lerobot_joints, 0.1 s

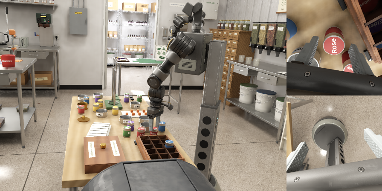R joints 163 56 -143 144 -70 30 -166, 319 -379 383, 0 0 -100, -48 -88 0, 110. L joints 62 110 -120 123 -35 -18 82, 105 570 64, 0 0 -100, 15 99 0, 60. Torso joints 816. Base. Camera -357 1881 625, 37 -89 -26, -92 -40 6
{"right_j1.pos": 162.5, "right_j2.pos": 56.2, "right_j3.pos": -143.1, "right_j4.pos": 143.7, "right_j5.pos": -70.5, "right_j6.pos": 30.4, "right_j7.pos": -166.2, "right_grip.pos": 100, "left_j1.pos": 61.7, "left_j2.pos": 109.8, "left_j3.pos": -119.6, "left_j4.pos": 122.8, "left_j5.pos": -35.0, "left_j6.pos": -18.1, "left_j7.pos": 82.0, "left_grip.pos": 55, "t1.pos": 815.9, "forward.pos": 0.0, "left.pos": 0.0, "turn_left.pos": 0.0}

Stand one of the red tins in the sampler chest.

{"right_j1.pos": 162.5, "right_j2.pos": 56.2, "right_j3.pos": -143.1, "right_j4.pos": 143.7, "right_j5.pos": -70.5, "right_j6.pos": 30.4, "right_j7.pos": -166.3, "right_grip.pos": 100, "left_j1.pos": 61.8, "left_j2.pos": 109.0, "left_j3.pos": -120.7, "left_j4.pos": 122.3, "left_j5.pos": -33.9, "left_j6.pos": -18.4, "left_j7.pos": 81.9, "left_grip.pos": 55, "t1.pos": 815.9, "forward.pos": 0.0, "left.pos": 0.0, "turn_left.pos": 0.0}
